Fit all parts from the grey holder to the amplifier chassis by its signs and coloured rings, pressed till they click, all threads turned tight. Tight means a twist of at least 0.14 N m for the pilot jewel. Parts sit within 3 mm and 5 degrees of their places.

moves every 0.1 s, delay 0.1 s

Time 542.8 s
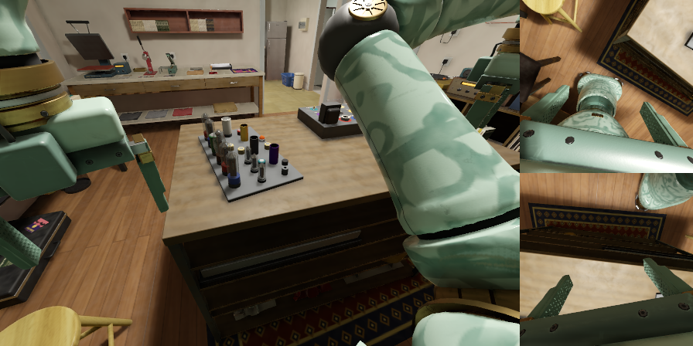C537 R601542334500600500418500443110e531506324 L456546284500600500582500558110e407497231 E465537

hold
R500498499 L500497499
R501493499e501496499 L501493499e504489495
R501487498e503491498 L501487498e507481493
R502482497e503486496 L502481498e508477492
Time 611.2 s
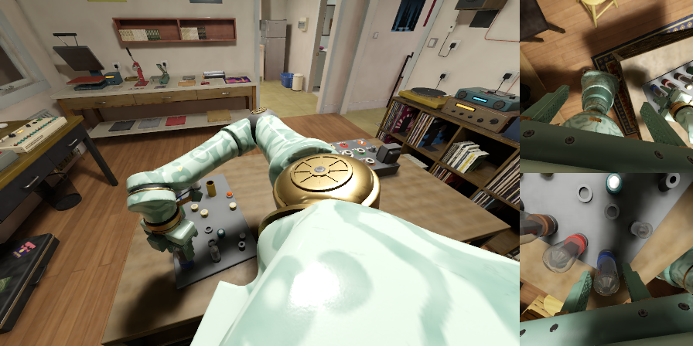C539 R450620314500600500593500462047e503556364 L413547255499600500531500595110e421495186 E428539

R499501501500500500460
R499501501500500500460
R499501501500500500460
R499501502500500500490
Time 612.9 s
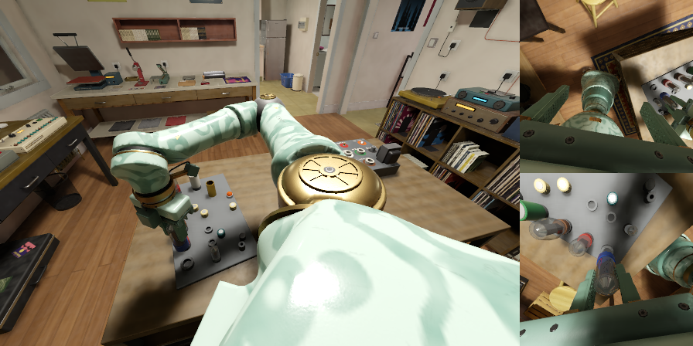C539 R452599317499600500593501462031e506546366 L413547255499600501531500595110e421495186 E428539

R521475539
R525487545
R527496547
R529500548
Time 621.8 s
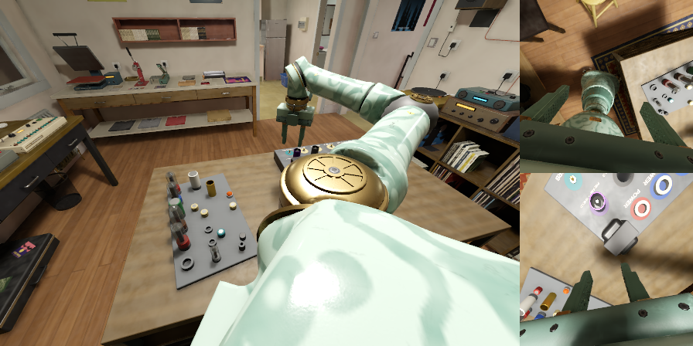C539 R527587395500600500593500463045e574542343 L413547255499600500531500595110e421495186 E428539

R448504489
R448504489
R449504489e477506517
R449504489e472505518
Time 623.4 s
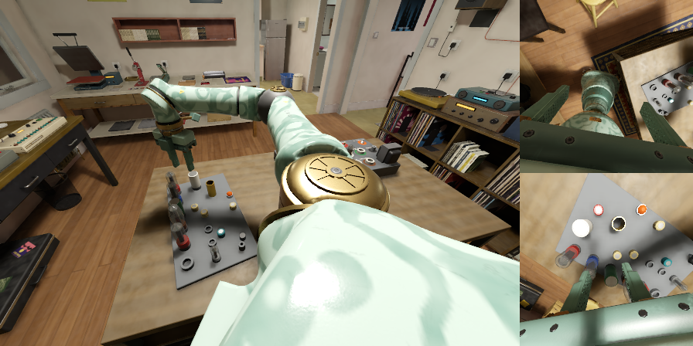C539 R434596373500600500592500462048e505544366 L413547255499600500531500595110e422495186 E428539

R469519494
R482519498
R492513501
R497507502
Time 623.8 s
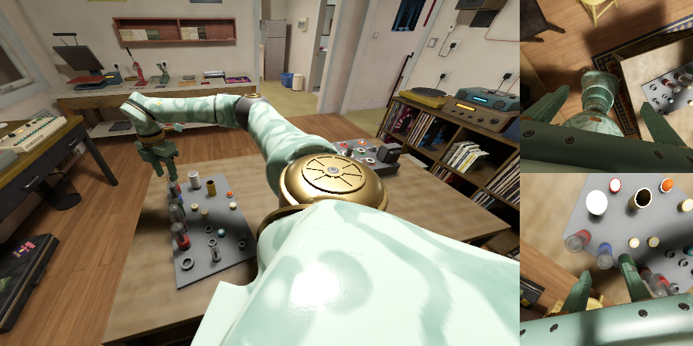C539 R425603370500600500593500462048e496547363 L413547255499600500531500595110e422495186 E428539

hold
hold
hold
R500511503
R500520504
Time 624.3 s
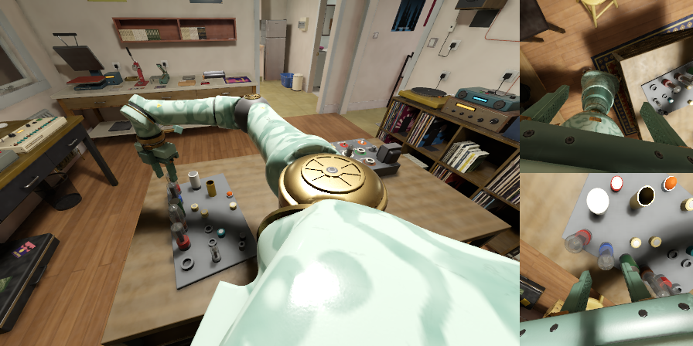C539 R425604371499600500593501462048e496548363 L413547255499600501531500595110e421495186 E428539

R499526503
R499529502
R499527502
R499521502
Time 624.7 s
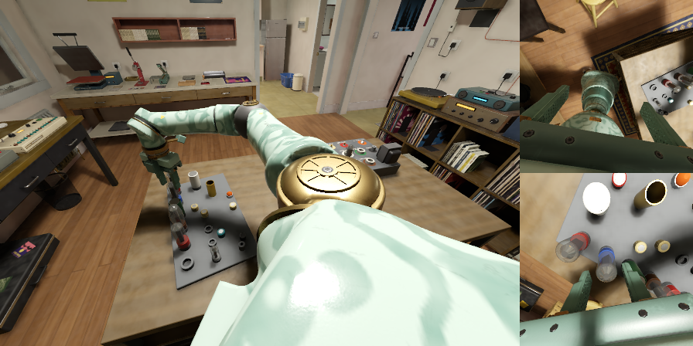C539 R425615371500600500593500462048e496553363 L413547255499600501531500595110e422495186 E428539

R499513501
R499506501
hold
hold
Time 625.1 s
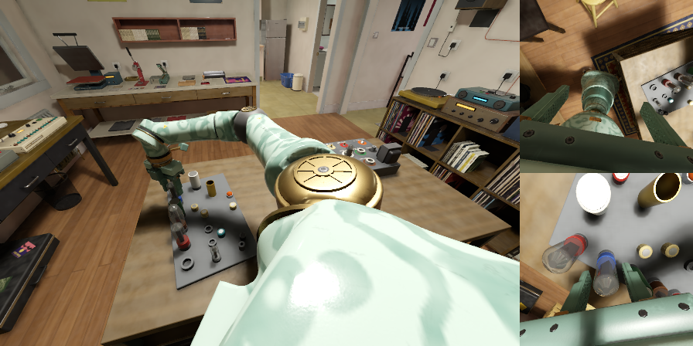C539 R425619371499600500593501462048e495554363 L413547255499600501531500595110e421495186 E428539

R499501501499500500460
R499501502499500500460
R499502502500500500461
hold
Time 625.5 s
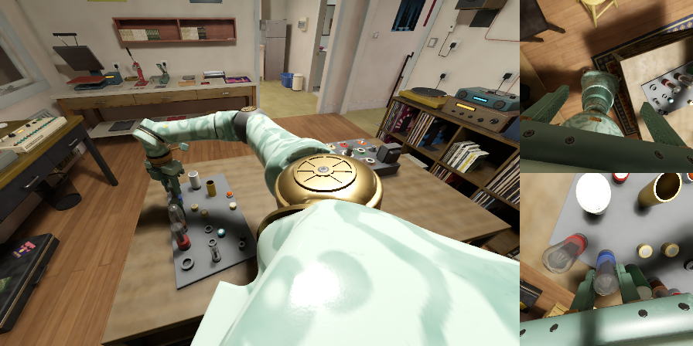C539 R425619371499600500593501462031e495554363 L413547255499600501531500595110e421495186 E428539

hold
hold
R499491502
R501478502
R508465504
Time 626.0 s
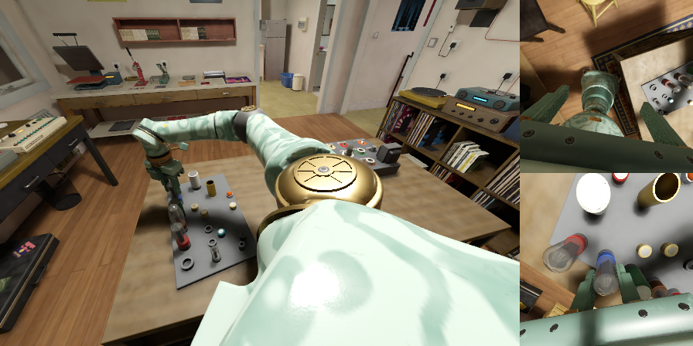C539 R425616371499600500593501462031e497552363 L413547255499600500531500595110e422495186 E428539

R517458506
R528460508
R537466511500501499500
R543473513
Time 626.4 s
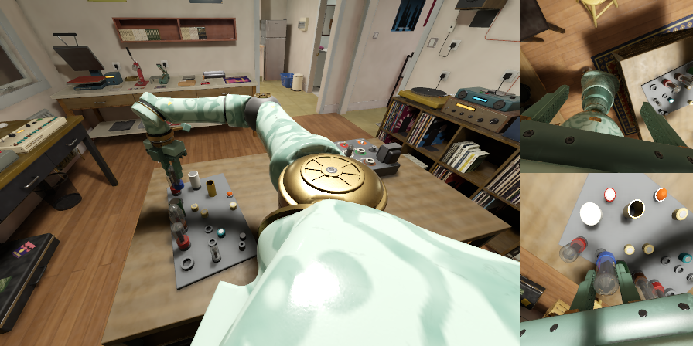C539 R435599373499600500592501462031e509545366 L413547255499600501531500595110e422495186 E428539

R546478514
R548482514
R550485514
R551488514499501499500
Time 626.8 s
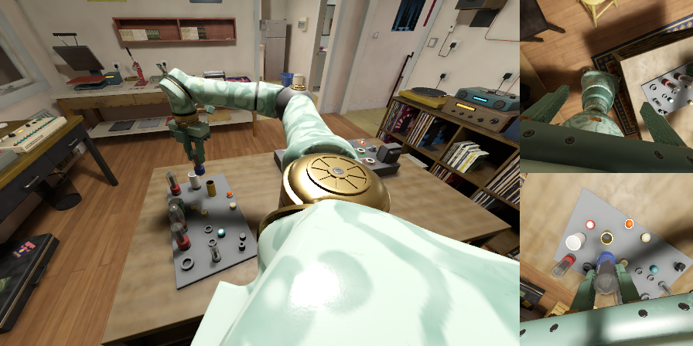C539 R453589378499600501592501461031e523543367 L413547255499600501531500595110e421495186 E428539

R551490514
R551492514
R552494515
R552495515
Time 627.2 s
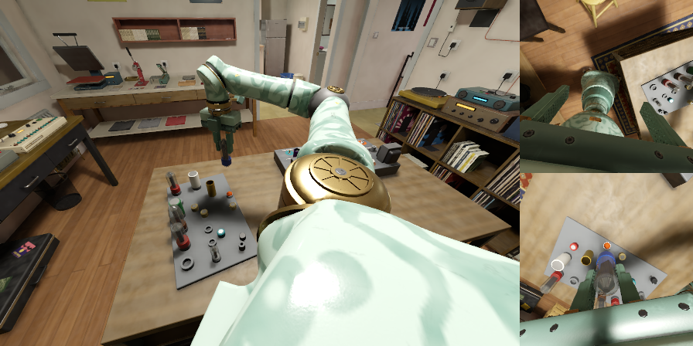C539 R479584384499600500592501460031e547544361 L413547255499600501531500595110e421495186 E428539

R552496515500501499500e539504482
R552497515e537505480
R552498515
R552498515500501499500
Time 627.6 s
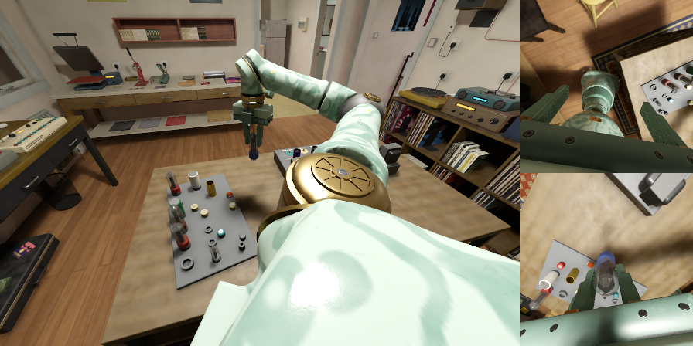C539 R502582389499600500592501460031e563545353 L413547255499600501531500595110e421495186 E428539

R552499515
R552500514
R552500515500501500500e523496479
R551501515e520497480
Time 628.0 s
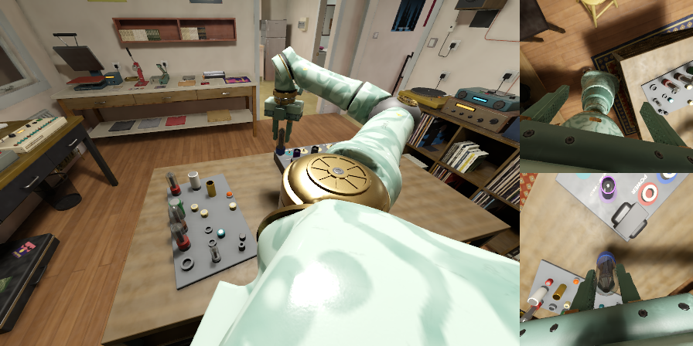C539 R525581395499600500591501459031e573543344 L413547255499600501531500595110e421495186 E428539

R551503514e519496479
R552505514e516495482
R551506515500501499500e513496484
R551510515e510497488
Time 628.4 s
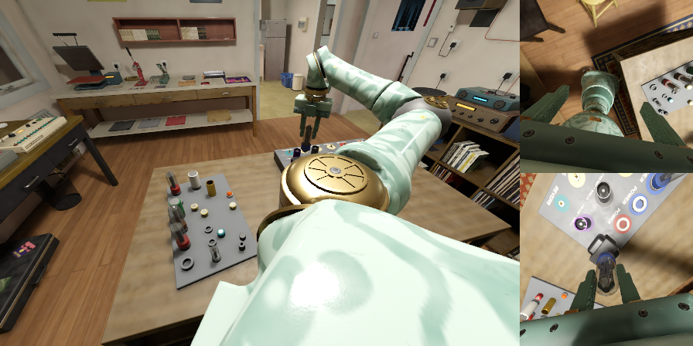C539 R549582400499600500591501458031e579541338 L413547255499600501531500595110e421495186 E428539

R549514514e508500490
R545520513e507505491
R539526512e505508494
R525527509e504511495
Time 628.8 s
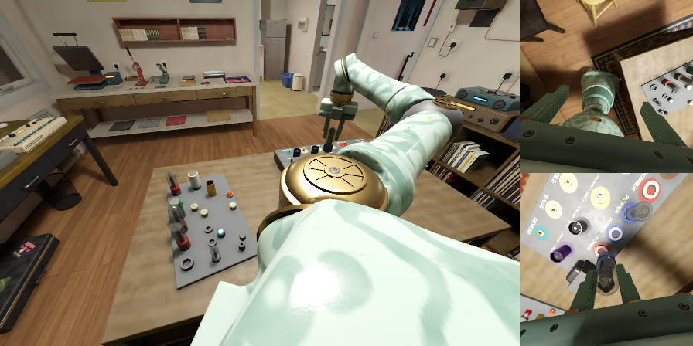C539 R570589405499600500591501458031e580543337 L413547255499600501531500595110e421495186 E428539

R511525506e503512497
R503517504e503510496
R500508502e504504496
hold
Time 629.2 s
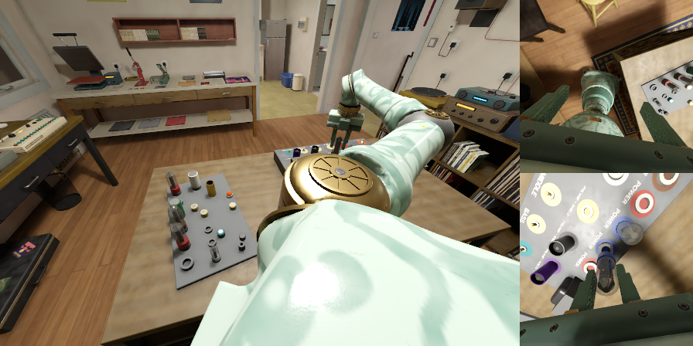C539 R575597406500600500591500458031e580547337 L413547255499600500531500595110e421495186 E428539

hold
R499502502
hold
hold
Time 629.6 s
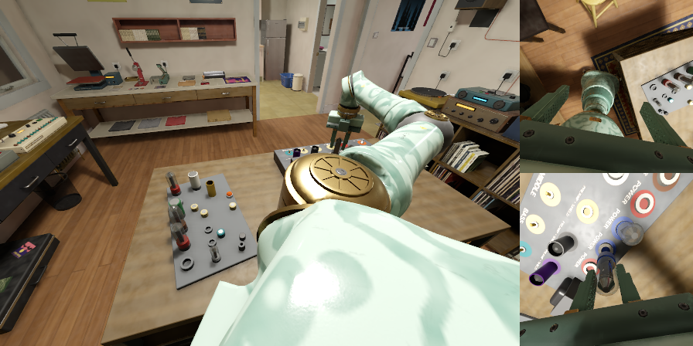C539 R575597406500600500591500458031e580548337 L413547255499600500531500595110e421495186 E428539

hold
R501509504
R501516505
R500517505
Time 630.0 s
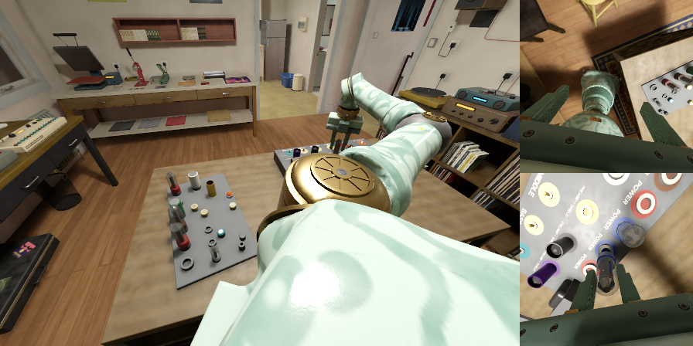C539 R576600407500600500591500458031e580548337 L413547255499600501531500595110e421495186 E428539

R500514503
R500510502
R500506502
R500505502
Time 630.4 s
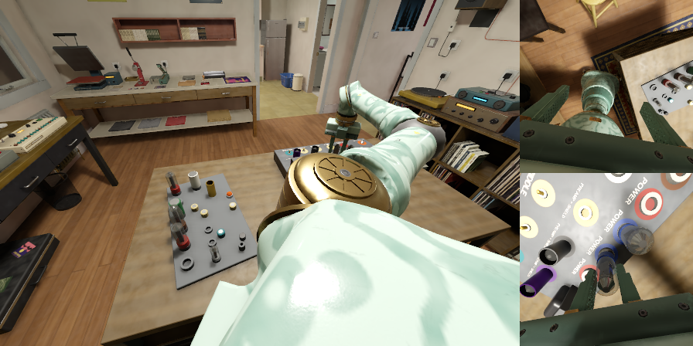C539 R576605407500600500591500458031e579551338 L413547255499600501531500595110e421495186 E428539

R500505502
hold
hold
hold
R499506502
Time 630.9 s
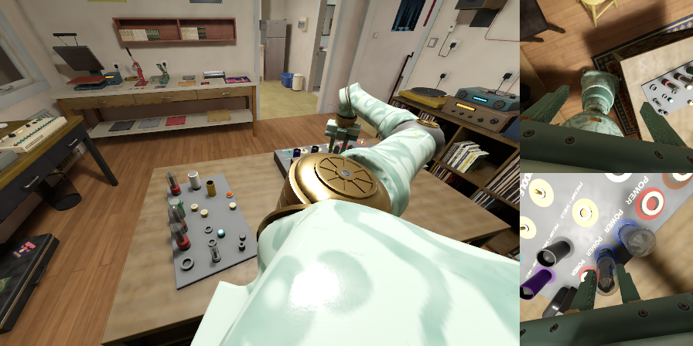C539 R576606407500600500591500458031e579552338 L413547255499600500531500595110e421495186 E428539

R499511502
R499513502
R500514502
R500514502
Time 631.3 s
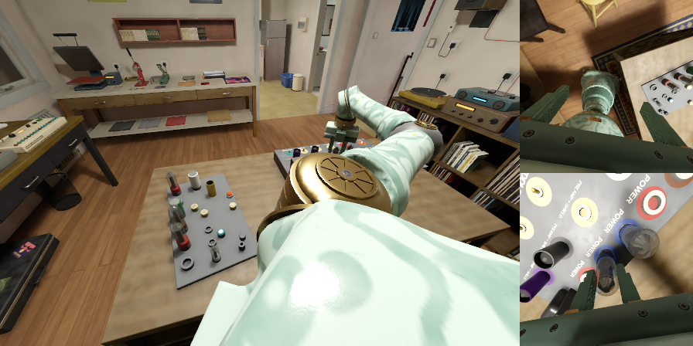C539 R576608408500600501591500458031e579553339 L413547255499600501531500595110e421495187 E428539

hold
hold
hold
R499509502
R499505502
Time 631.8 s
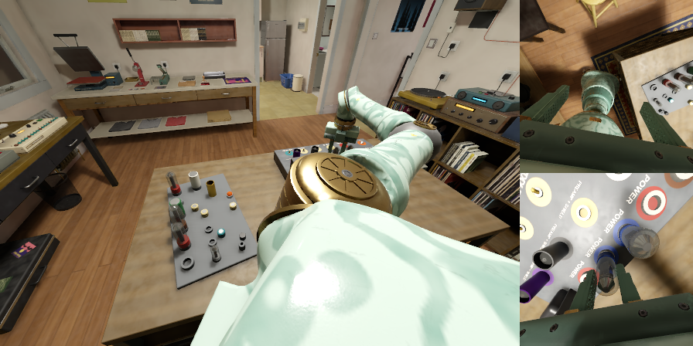C539 R576608408500600501591500458031e579553339 L413547255499600501531500595110e421495187 E428539

R499502502
R499500501
hold
R499499501
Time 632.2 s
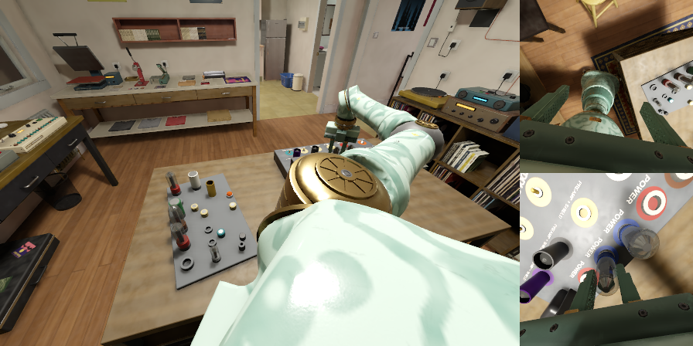C539 R576608407500600500591500458031e579552337 L413547255499600500531500595110e421495186 E428539

hold
hold
R499499501500500500514
hold
hold
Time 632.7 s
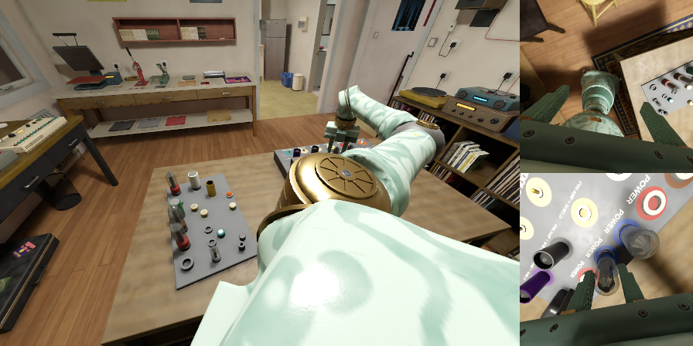C539 R576608407500600500591500458045e579552337 L413547255499600500531500595110e421495186 E428539

R500502502
R500497503e504499495
R499485503e504493497
R498471502499500500500e504485496
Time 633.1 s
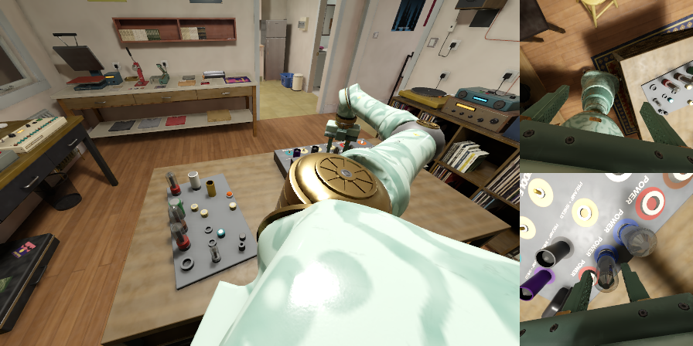C539 R576604407500600500591500458045e579551337 L413547255499600500531500595110e421495186 E428539

R497459501
R494454501
R488454500
R478465499
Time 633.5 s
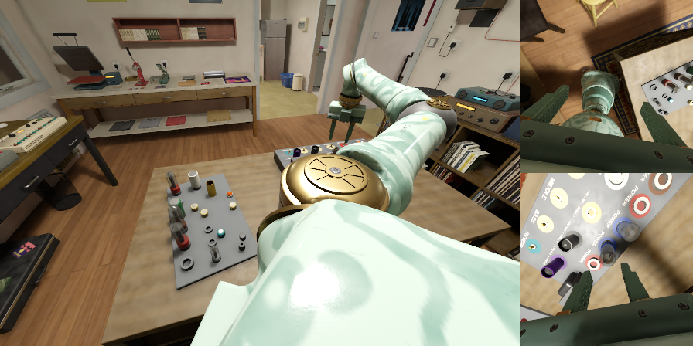C539 R573584407500600500590500457045e579539338 L413547255499600500531500595110e421495186 E428539

R465483497
R455497495e501503500
R449503494e500509501
R447505494e497508504
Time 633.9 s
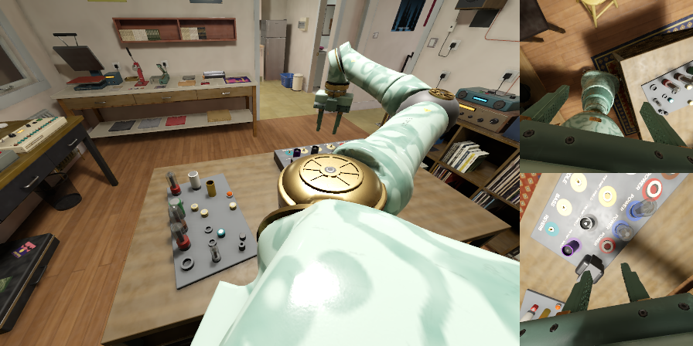C539 R558579405500600500591500457045e578538339 L413547255499600500531500595110e421495186 E428539

R446506494e493507508
R446506494500499501500e491508510
R446506494e489507511
R446507493e485506514
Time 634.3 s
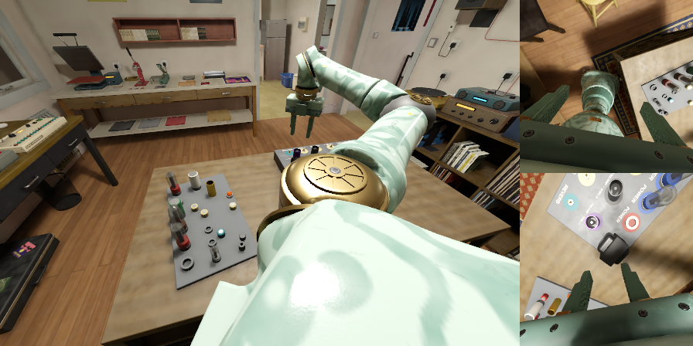C539 R531582401500600501591500458045e572542346 L413547255499600500531500595110e421495186 E428539

R446507493e480506517
R446506494499499500503e478505517
R447506494
R447506493
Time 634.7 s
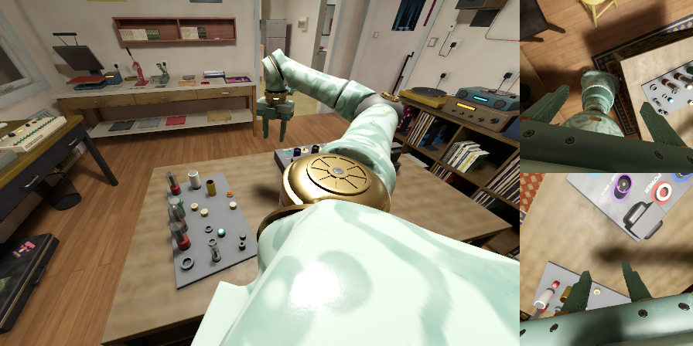C539 R508583397500600500591500459048e561544354 L413546255499600500531500595110e422495186 E428539

R447506493
R446506494500499501500
R446507494
R446507494
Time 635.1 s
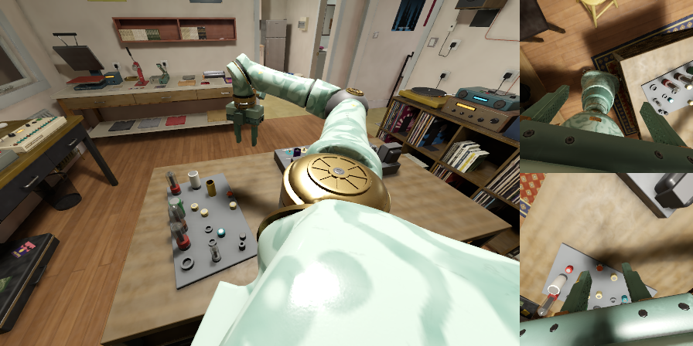C539 R484586394500600500591500460048e546543362 L413546255499600500531500595110e422495186 E428539

R447507494
R447507493e461497510
R447508493500499500500e459496507
R447509494e457496504
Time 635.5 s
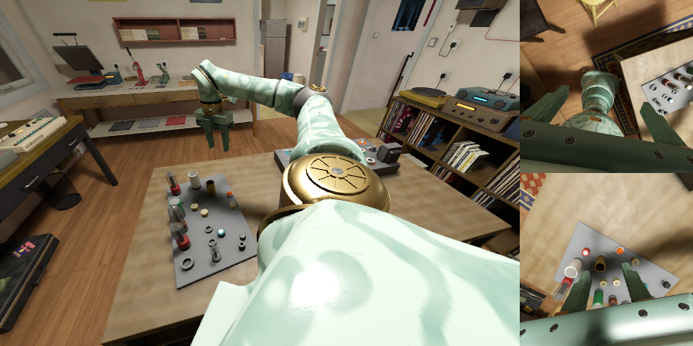C539 R460589390500600499592500460048e526543366 L413547255499600500531500595110e421495186 E428539

R446510494e455497501
R446511494
R447512494
R449514495501499501500
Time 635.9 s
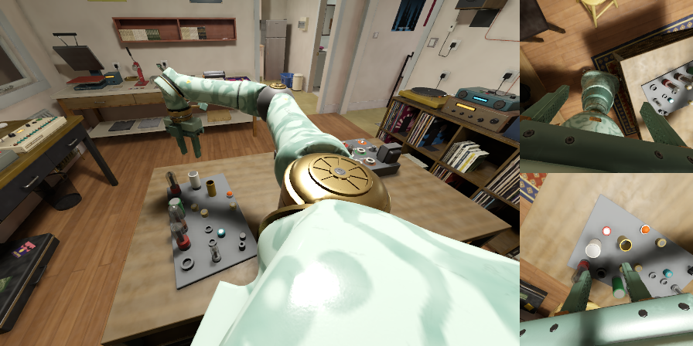C539 R440592387500600499592499460048e510542366 L413547255499600500531500595110e422495186 E428539

R451517495
R460519496
R474521498
R487518501
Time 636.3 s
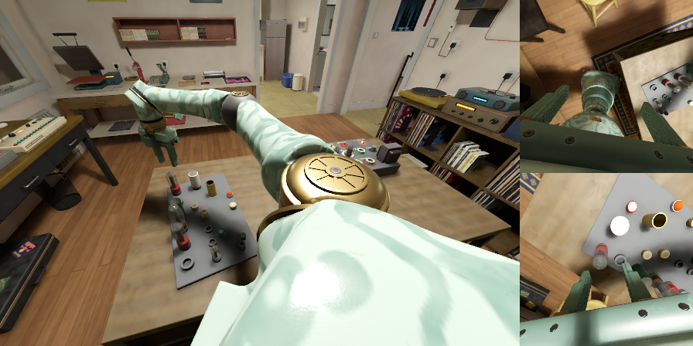C539 R421599384500600500592500461048e490545361 L413547255499600500531500595110e422495186 E428539

R495511503
R498505503
hold
hold
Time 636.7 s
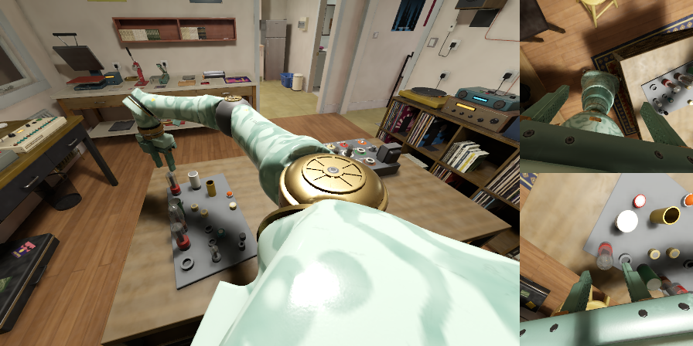C539 R419603384500600500592501461048e486547359 L413547255499600500531500595110e422495186 E428539

hold
hold
R499510504
R499520506
R498527504499500500500
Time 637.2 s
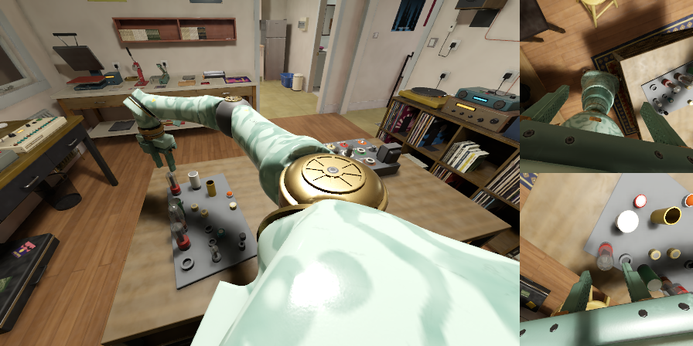C539 R419605385499600500592501461048e486548359 L413547255499600501531500595110e421495186 E428539

R498529502
R499527502
R499522502
R498513502
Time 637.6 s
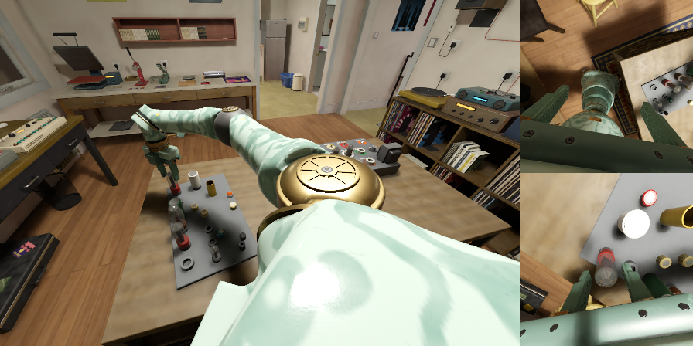C539 R419617385500600500592500461048e484554358 L413547255499600501531500595110e422495186 E428539

R498506502
hold
hold
R499502502500500500460
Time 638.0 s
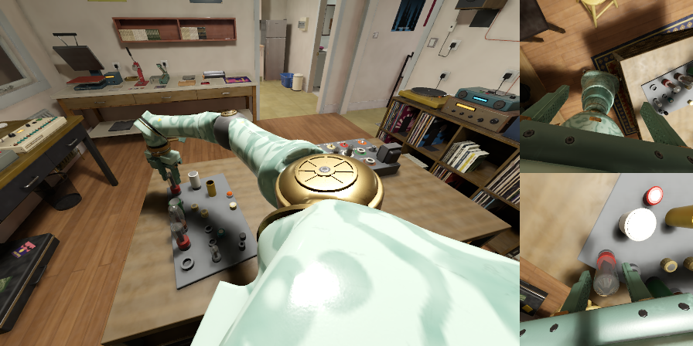C539 R419619385499600500592500461048e484555358 L413547255499600501531500595110e422495186 E428539

R499502502500500500460
R498502502500500500461
R498501502
hold
hold
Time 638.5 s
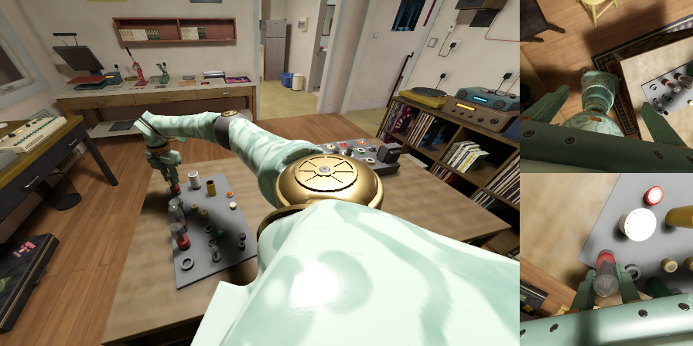C539 R419619385499600500592501461030e484555358 L413547255499600500531500595110e422495186 E428539

hold
hold
hold
R498502502
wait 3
R499491502
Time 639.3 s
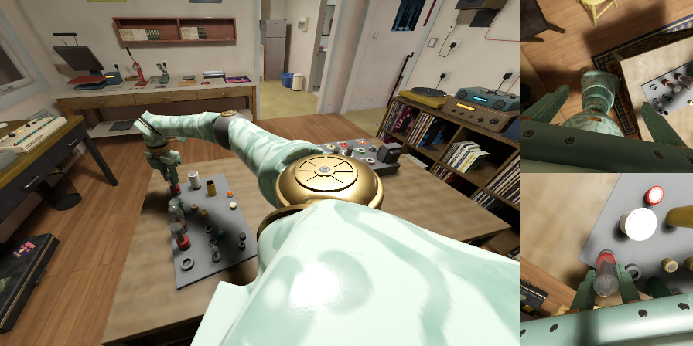C539 R419619385499600500592501461030e484555358 L413547255499600500531500595110e422495186 E428539

R500479502
R504466502
R510458504
R520457505
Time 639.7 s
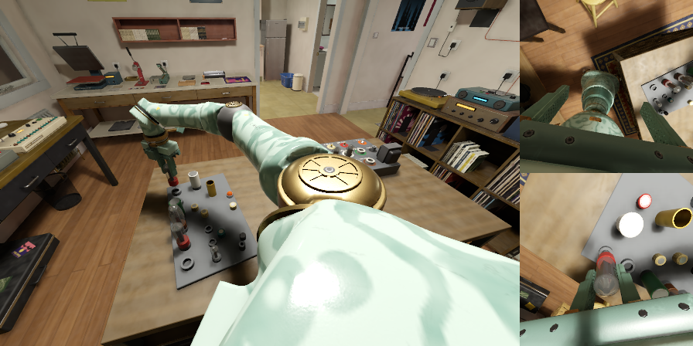C539 R421605386499600500592501461030e488548360 L413547255499600500531500595110e422495186 E428539

R529461506
R537467507
R542473508
R546479508
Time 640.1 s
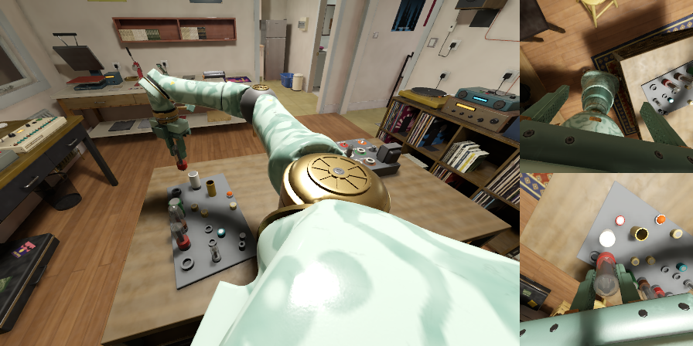C539 R435591387499600500592501461030e500543364 L413547255499600500531500595110e422495186 E428539

R548484508
R549488509
R550491509
R551494508
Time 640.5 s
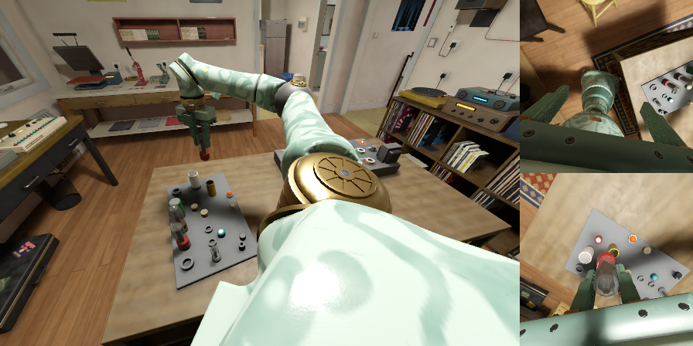C539 R459583390499600500592501461030e525541366 L413547255499600501531500595110e421495186 E428539

R551496508
R551497509
R551499509
R552501509
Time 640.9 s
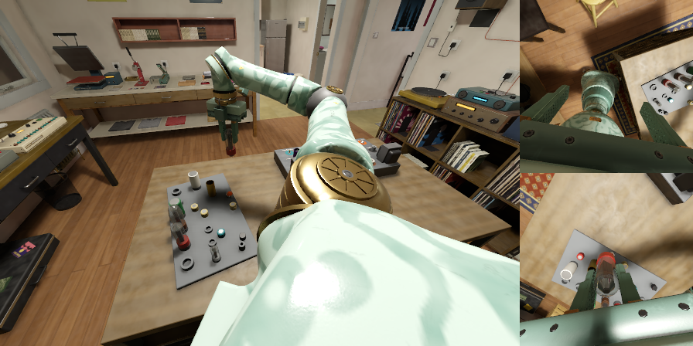C539 R482581393499600500592501461030e544544362 L413547255499600501531500595110e421495186 E428539

R552501509
R551502509
R551502508
R551501509
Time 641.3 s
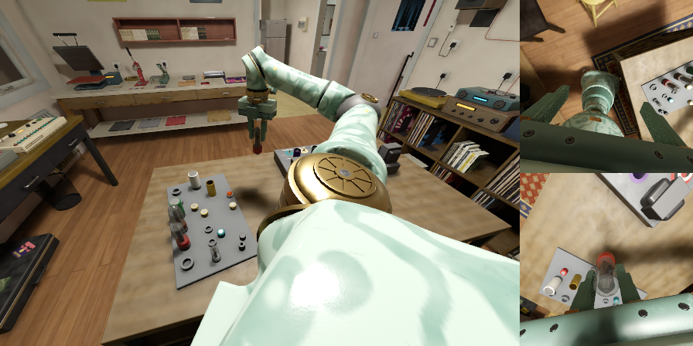C539 R502581395499600500592501461030e556545357 L413547255499600501531500595110e421495186 E428539

R551501509500499499500
R551502509
R551502508e527499477
R551501508
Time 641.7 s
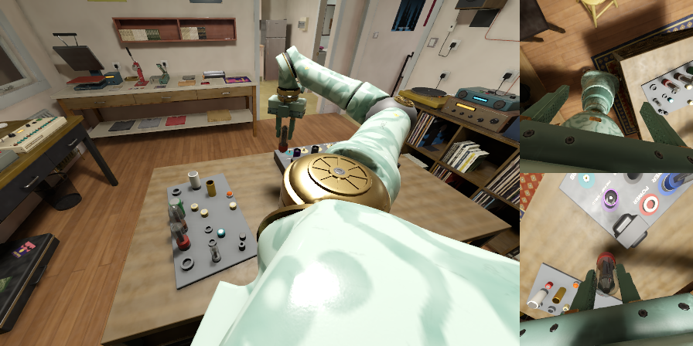C539 R525581398499600500592501462030e569544348 L413547255499600501531500595110e421495186 E428539

R550502509
R550505509
R548511508e516502482
R541522507
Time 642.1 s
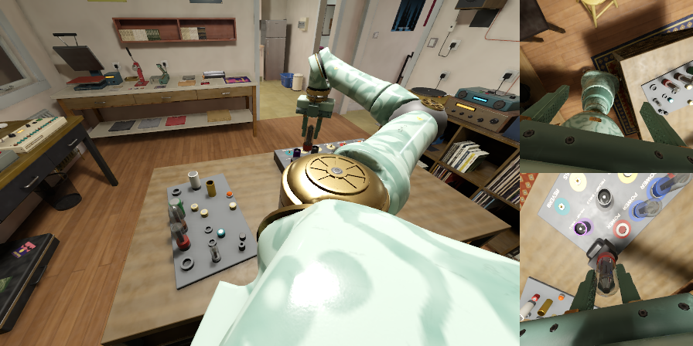C539 R551583401499600500592501462030e578544339 L413547255499600501531500595110e421495186 E428539

R530531506
R516531505
R506525503
R501516502
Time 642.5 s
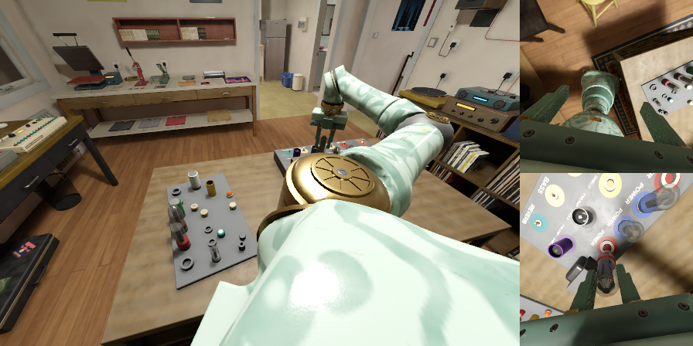C539 R559594403499600500592500462030e580548337 L413547255499600501531500595110e421495186 E428539

R500508501
hold
R499501502
hold
hold
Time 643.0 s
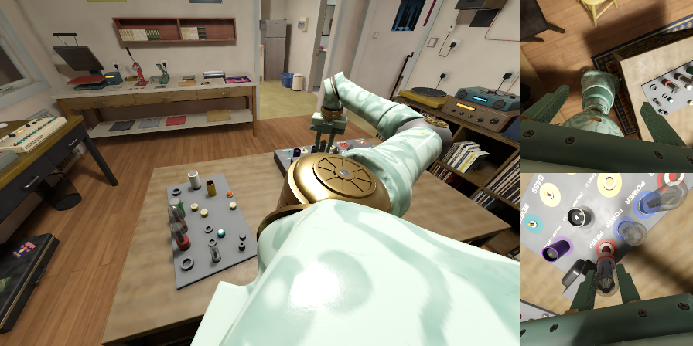C539 R560597402500600500592500462030e580550336 L413547255499600500531500595110e421495186 E428539

R501508504
R503516506
R502517506
R500514504e502510496
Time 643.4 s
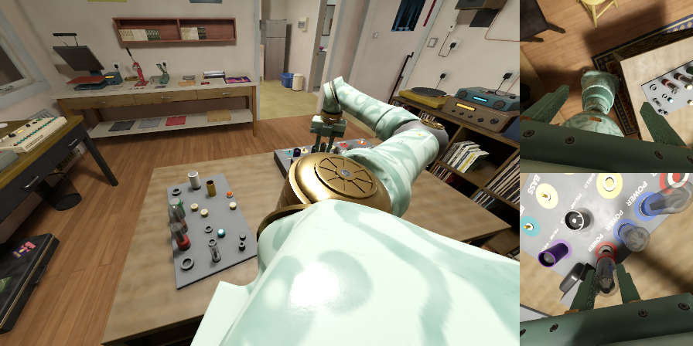C539 R561602404500600500592500462030e580552337 L413547255499600500531500595110e421495186 E428539

R500510502
R500507501
R500506502
R499505502
